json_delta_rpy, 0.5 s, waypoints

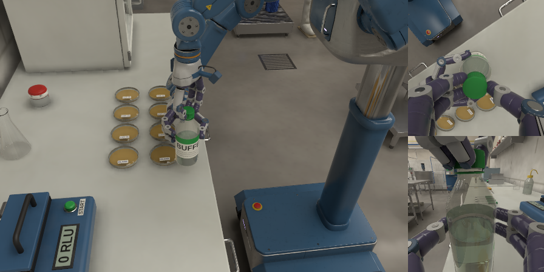R 593 226 129, 3 100 -4, 100 -2 4, 57, tips 0 -43 146, 12 31 146, -12 31 146. L 587 233 214, 0 0 -100, 58 81 0, 23, tips 0 21 145, 12 -20 146, -12 -19 146. Camera 654 967 751, -11 -76 -64, -99 13 3

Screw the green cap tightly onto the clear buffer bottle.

{"right": {"position": {"x": -5.1, "y": -93.1, "z": 8.6}, "rotation": {"roll": -0.5, "pitch": 0.7, "yaw": 0.4}, "grip": 0.84, "thumb": {"thumb_x": 0.0, "thumb_y": -22.0, "thumb_z": 0.0}, "index": {"index_x": 0.0, "index_y": 28.7, "index_z": 0.3}, "middle": {"middle_x": 0.0, "middle_y": 29.1, "middle_z": 0.5}}, "left": {"position": {"x": 6.1, "y": 36.7, "z": -19.5}, "rotation": {"roll": 0.1, "pitch": 0.1, "yaw": -0.2}, "grip": 0.07, "thumb": {"thumb_x": 0.0, "thumb_y": -23.2, "thumb_z": -10.2}, "index": {"index_x": 0.0, "index_y": 19.0, "index_z": -7.0}, "middle": {"middle_x": 0.0, "middle_y": 18.1, "middle_z": -6.6}}}
